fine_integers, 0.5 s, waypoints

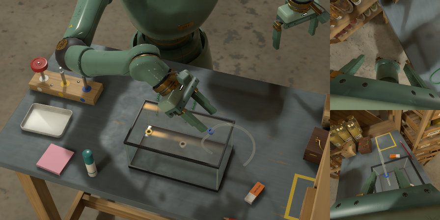R 719 -214 166, 58 48 -66, 64 -77 0, 50. L 547 163 124, 0 0 -100, 0 -100 0, 110. Camera 1459 -608 1245, -59 23 -78, 42 90 -6
71937,-21391,16577,-24734,-8900,-11293,5000,54692,16256,12404,-31415,-9,23,11000

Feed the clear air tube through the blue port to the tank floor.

68869,-23880,21535,-26475,-9517,-8439,5000,54680,16264,12408,-31415,-10,9,11000
